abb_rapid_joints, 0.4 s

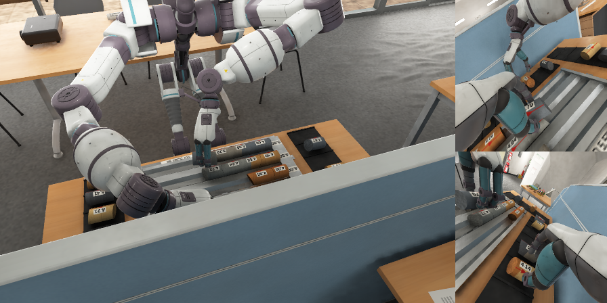R joints 115 33 -80 57 121 -76 -72, 901 -159 84, 0 10 -99, -2 99 10, 48, tips 21 24 153, 30 93 155, 6 92 154. L joints 144 26 -115 121 51 -60 94, 671 -84 106, 8 -5 -100, -94 31 -10, 41, tips 22 -26 153, 29 -88 155, 6 -88 154. Torso joints 340. Base. Camera 1406 -232 873, -67 21 -71, 31 95 -1
T_ROB_R: MoveAbsJ [115.2,32.9,-79.5,57.5,121.5,-75.8,-71.9], vmax, fine, tool0;
T_ROB_R: g_MoveTo 48.2;
T_ROB_R: Set_thumb [20.9,23.6,153.1];
T_ROB_R: Set_index [29.7,92.6,154.6];
T_ROB_R: Set_middle [5.8,92.0,154.4];
T_ROB_L: MoveAbsJ [144.0,25.9,-115.5,121.2,51.3,-59.7,93.6], vmax, fine, tool0;
T_ROB_L: g_MoveTo 41.0;
T_ROB_L: Set_thumb [21.6,-26.4,153.2];
T_ROB_L: Set_index [29.2,-87.6,154.6];
T_ROB_L: Set_middle [5.7,-87.9,154.5];
Set_torso [339.9];
Set_base [0.0,0.0,0.0];

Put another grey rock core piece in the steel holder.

T_ROB_R: MoveAbsJ [115.2,33.0,-79.6,57.6,121.4,-75.7,-71.8], vmax, fine, tool0;
T_ROB_R: g_MoveTo 47.9;
T_ROB_R: Set_thumb [21.0,23.6,153.1];
T_ROB_R: Set_middle [5.8,91.7,154.4];
T_ROB_L: MoveAbsJ [141.7,14.7,-112.8,114.9,55.4,-75.2,109.3], vmax, fine, tool0;
T_ROB_L: g_MoveTo 26.5;
T_ROB_L: Set_thumb [24.2,-56.6,145.2];
T_ROB_L: Set_index [29.7,-68.8,150.0];
T_ROB_L: Set_middle [6.1,-77.4,151.3];
Set_base [0.1,0.1,0.0];
